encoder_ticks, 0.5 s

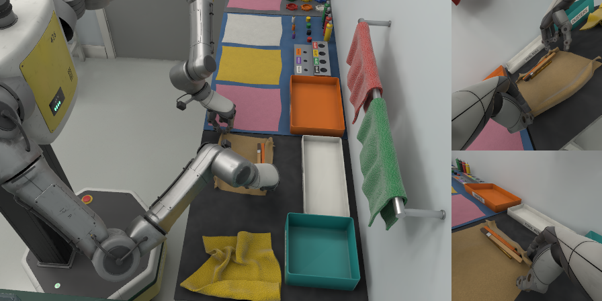R joints 33 24 -40 100 33 -70 43, 647 -45 32, -14 28 -95, 96 29 -5, 31, tips 13 19 134, 17 84 136, 6 47 80, -11 44 71. L joints 75 55 -97 121 -150 63 -84, 525 155 33, 2 0 -100, -99 12 -2, 0, tips 17 -43 132, 18 -58 133, 7 -49 67, -11 -46 60. Torso joints 702. Base. Camera 608 -766 1036, -5 64 -77, 100 7 0
2426,2320,1595,3190,2422,1254,2534,31,13,19,134,17,84,136,6,47,80,-11,44,71,2896,2675,947,3419,341,2766,1097,0,17,-43,132,18,-58,133,7,-49,67,-11,-46,60,702,0,0,2048

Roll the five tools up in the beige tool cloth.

2421,2320,1593,3217,2415,1234,2549,31,14,18,134,17,84,136,6,47,81,-10,44,71,2896,2675,947,3419,341,2766,1097,0,18,-54,128,20,-49,129,7,-49,67,-11,-46,60,702,0,0,2048
